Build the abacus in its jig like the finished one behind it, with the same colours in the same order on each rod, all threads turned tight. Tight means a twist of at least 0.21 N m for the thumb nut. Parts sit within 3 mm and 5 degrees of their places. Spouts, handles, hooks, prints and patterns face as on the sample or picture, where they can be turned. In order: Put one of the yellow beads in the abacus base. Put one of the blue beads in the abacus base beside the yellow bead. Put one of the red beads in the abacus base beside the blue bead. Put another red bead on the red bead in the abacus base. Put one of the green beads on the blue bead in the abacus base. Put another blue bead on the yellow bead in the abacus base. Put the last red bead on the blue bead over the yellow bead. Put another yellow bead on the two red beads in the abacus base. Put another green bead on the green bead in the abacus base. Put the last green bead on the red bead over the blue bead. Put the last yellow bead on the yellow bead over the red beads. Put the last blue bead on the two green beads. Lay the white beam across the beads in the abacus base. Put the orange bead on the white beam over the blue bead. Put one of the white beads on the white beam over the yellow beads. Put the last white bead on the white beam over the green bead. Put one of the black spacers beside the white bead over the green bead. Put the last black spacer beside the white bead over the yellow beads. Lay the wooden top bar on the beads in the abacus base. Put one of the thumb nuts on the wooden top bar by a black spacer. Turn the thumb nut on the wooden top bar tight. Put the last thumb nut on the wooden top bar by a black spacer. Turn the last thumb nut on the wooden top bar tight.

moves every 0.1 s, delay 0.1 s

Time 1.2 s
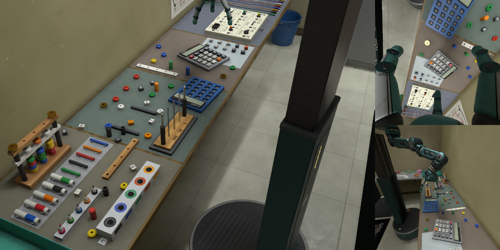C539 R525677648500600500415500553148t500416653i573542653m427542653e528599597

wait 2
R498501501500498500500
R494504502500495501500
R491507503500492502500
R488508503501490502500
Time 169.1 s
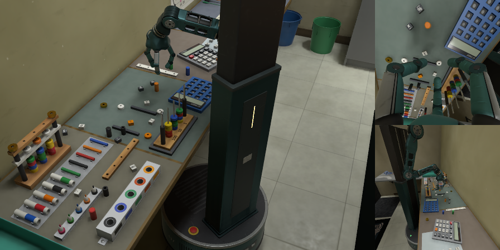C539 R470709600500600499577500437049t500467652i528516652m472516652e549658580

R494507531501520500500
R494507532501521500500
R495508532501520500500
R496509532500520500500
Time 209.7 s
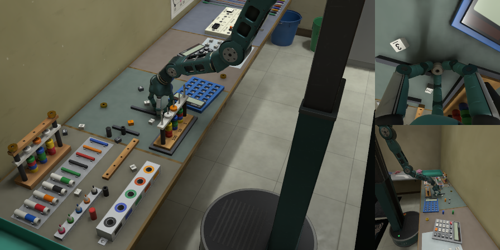C539 R472749578494600496581502441022t500481651i517510651m483510651e540658544

R501487501
R502473501
R504458498499504500500
R506451493499508499500
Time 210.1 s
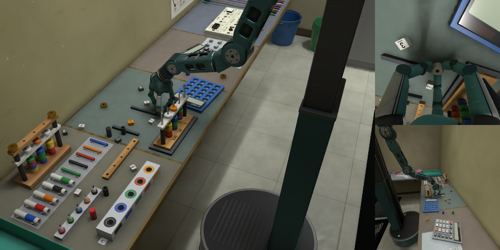C539 R472742578494600496580502441022t500481651i517510651m483510651e545660541

R508452488499514499500
R510460485500517498500
R511466484500519497500
R511470484500520497500
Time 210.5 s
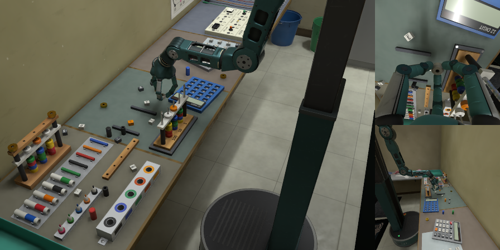C539 R476724573494600496567501426022t500481651i517510651m483510651e552662536

R513473483500520497500
R515475483501520497500
R518477482501519496500
R519479482500519497500
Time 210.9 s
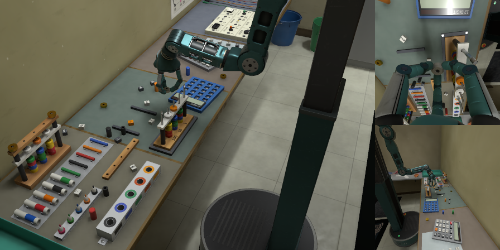C539 R482712566497600499544500410022t500481651i517510651m483510651e555662534

R520482482500519497500
R520486483500519498500
R517497486500516498500
R512506490500511499500
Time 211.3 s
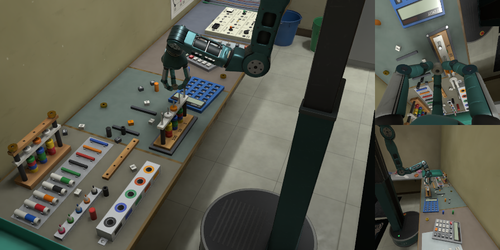C539 R490706559499600499518500402022t500481651i517510651m483510651e558663532

R507507495500506499500
hold
R500501500
hold
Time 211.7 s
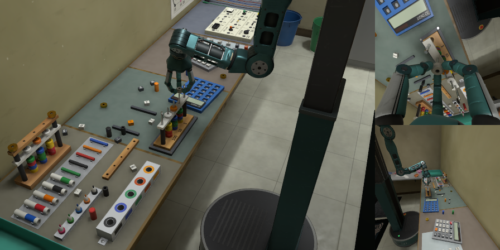C539 R493708557500600500510500401022t500481651i517510651m483510651e559663532

hold
hold
R499506500
R498512500
R499517499
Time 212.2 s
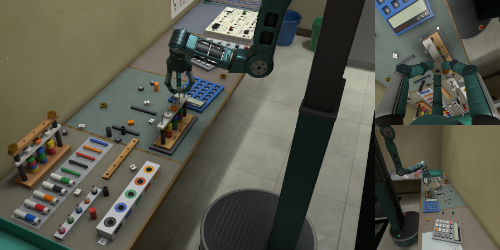C539 R492709557500600500510500401022t500481651i517510651m483510651e559663532

R500520499
R500523500i486490492m515491492
R500523500i486490492m515491492
R500515500i486490492m515491492
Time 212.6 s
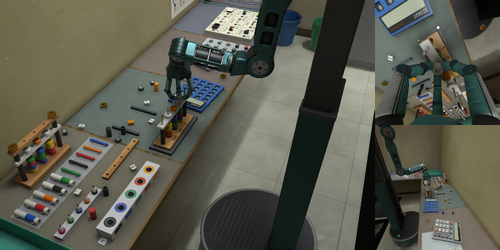C539 R492718557500600500511499401022t500481651i517510651m483510651e559663532

Ri486490492m515491492
Ri486490492m515490492
Ri486490492m514490492
Rt500509496i489492494m511493494
Rt500503499i496497499m504497499
Rt500499500i501500500m499500500
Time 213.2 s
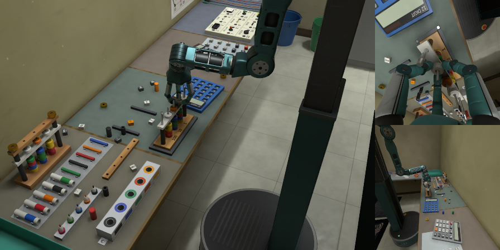C539 R492720557500600500511500401022t500481651i517510651m483510651e559663532

Rt500499500i501501500
Rt500498499i501501499m499501499
Rt500498500i501501500m499501500
Rt500498500i501501500m499501500
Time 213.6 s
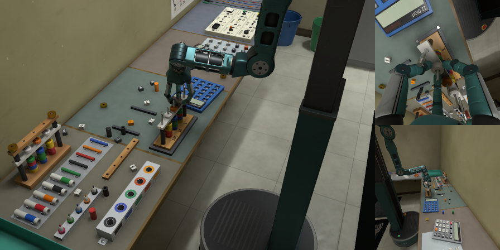C539 R492720557500600500511500401027t500478651i519511651m481511652e559663532

Rt500499500
Rt500499500i501501500m499501500
Rt500498500i502501500m498501500
R500498500t500498501i502501501
R500487500m498501501
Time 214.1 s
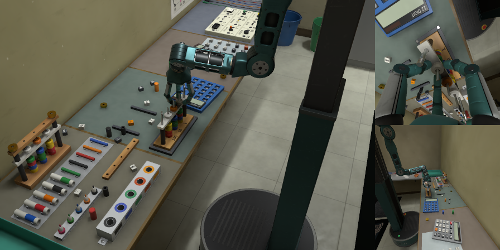C539 R492720557500600500511500401031t500476652i520512652m480512652e559663532

R501474501501501500500
R505462504501503500500
R510457508501506500500
R519467515500512499500
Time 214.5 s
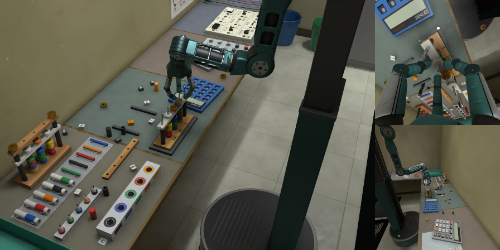C539 R493709558500600501508501400034t500475652i522513653m478513653e559663532

R527481521499517499500
R532493525499519499500
R532497526500519498500
R532499526500520498500
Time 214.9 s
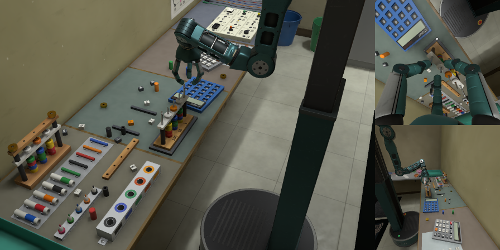C539 R504701567500600500485500401034t500475652i522512653m478513653e562663532

R531499525500520498500
R532501525500519497500
R531501525500519497500
R532501525500519497500
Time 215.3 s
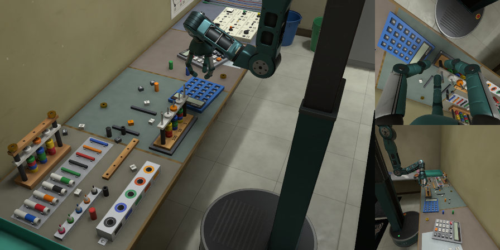C539 R517701577503600498458500409034t500475652i522512653m478513653e563663532

R531500525501519497500
R531500525501519497500
R531500525501519497500
R531501525501519497500
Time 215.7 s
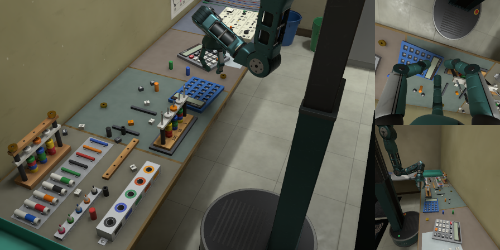C539 R530701588506600497435502424034t500475652i522512653m478513653e562663533

R531501525501520497500
R531500525501520498500
R531500525501519498500
R530500524502519498500
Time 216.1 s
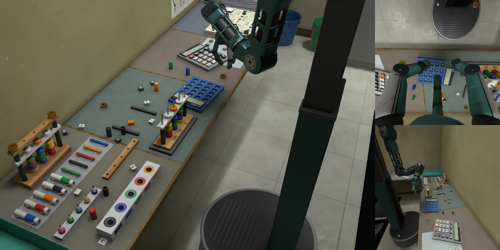C539 R543702598508600496416504445034t500475652i522512653m478513653e559662539

R528499523502519498500
R523498519502516499500
R517498514501512499500
R509499507501507499500
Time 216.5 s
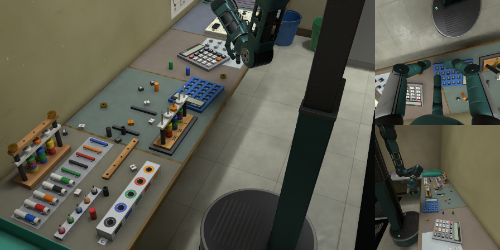C539 R554701607508600496406506467034t500475652i522512653m478513653e558661545

hold
hold
R500500499
B500500501
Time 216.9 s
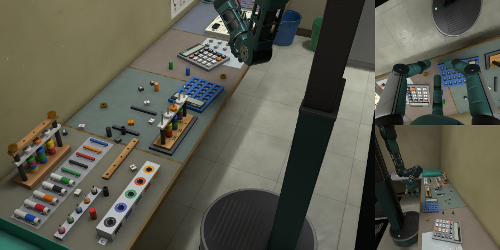C539 R555701608509600496404507472034t500475652i522512653m478513653e558661546

B500500508
B501500521
B501500537
B501500550
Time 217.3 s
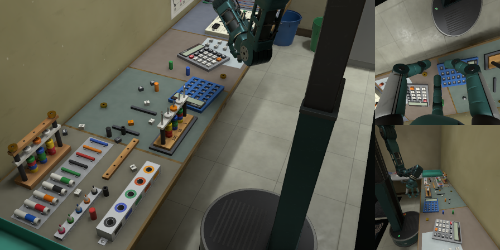C539 R552701607509600497406507468034t500475652i522512653m478513653e556661545

R498500499 B501500562
B502500570
B503500576
B503500577
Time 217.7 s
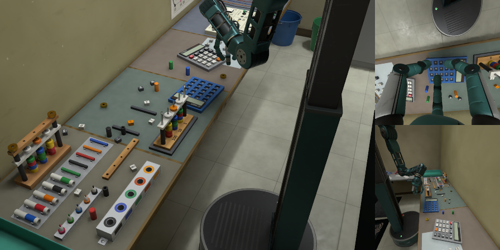C539 R537701600509600498413507452034t500475652i522512653m478513653e552661540

B502500576
B502500571
B502500563
B501500552
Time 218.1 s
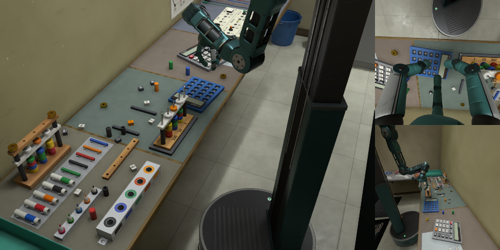C539 R520701589510600500425507434034t500475652i522512653m478513653e548661533

B501500539
B501500524
R501500501 B502500510
B508500510
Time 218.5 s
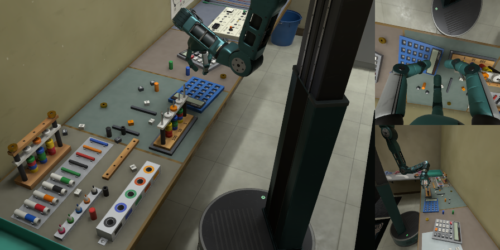C539 R514701583509600501432508427034t500475652i522512653m478513653e547661531

B520500522
B533501540
B545502554
R494501498 B554503565
